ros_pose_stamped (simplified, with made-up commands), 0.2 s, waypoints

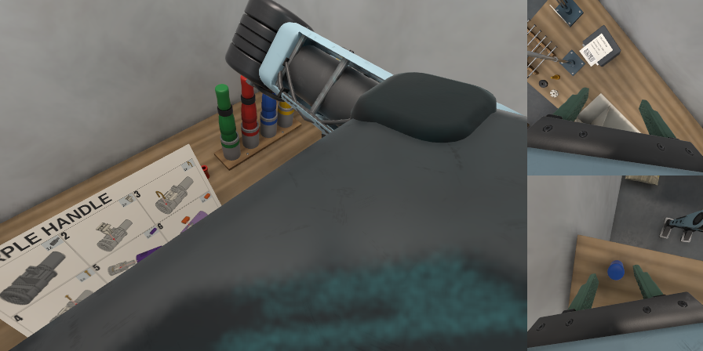R 345 -539 95, -20 -9 -98, -42 91 0, 62. L 602 263 324, 17 12 -98, 56 -83 -1, 90. Base. Head -40 54. Camera 90 -47 657, 45 -38 -81, -64 -77 0
right_pose: {position: {x: 0.3447, y: -0.5394, z: 0.0948}, orientation: {x: 0.213, y: -0.971, z: 0.021, w: 0.106}}
right_gripper: {position: 0.0625}
left_pose: {position: {x: 0.6022, y: 0.2627, z: 0.3241}, orientation: {x: -0.951, y: -0.292, z: -0.098, w: 0.033}}
left_gripper: {position: 0.0898}
base: {forward: 0.0000, left: 0.0000, turn_left: 0.000}
head: {pan: -0.697, tilt: 0.944}

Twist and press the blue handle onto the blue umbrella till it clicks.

right_pose: {position: {x: 0.3446, y: -0.5390, z: 0.0951}, orientation: {x: 0.213, y: -0.971, z: 0.022, w: 0.106}}
left_pose: {position: {x: 0.6021, y: 0.2631, z: 0.3240}, orientation: {x: -0.951, y: -0.292, z: -0.098, w: 0.033}}
base: {forward: 0.0001, left: 0.0000, turn_left: 0.000}
